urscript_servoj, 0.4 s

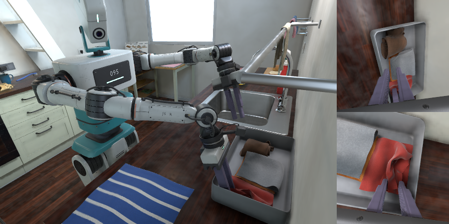R joints 92 4 -107 38 92 -65 31, 710 -103 938, 34 -2 -94, 9 -99 5, 29. L joints 94 32 -80 74 -94 74 -49, 656 142 1078, 40 -26 -88, 91 3 41, 18. Torso joints 397. Base. Camera 823 -566 1444, -52 73 -44, 83 55 -6
servoj([1.5991, 0.0666, -1.8756, 0.6626, 1.6062, -1.1272, 0.5386]) # right
rq_move(198) # right
servoj([1.6370, 0.5664, -1.4039, 1.2943, -1.6490, 1.2871, -0.8583]) # left
rq_move(219) # left
set_torso([0.397])
set_base([0.000, 0.000, 0.0000])

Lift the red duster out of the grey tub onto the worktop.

servoj([1.5993, 0.0663, -1.8754, 0.6638, 1.6058, -1.1273, 0.5403]) # right
rq_move(212) # right
set_base([0.000, 0.000, 0.0003])
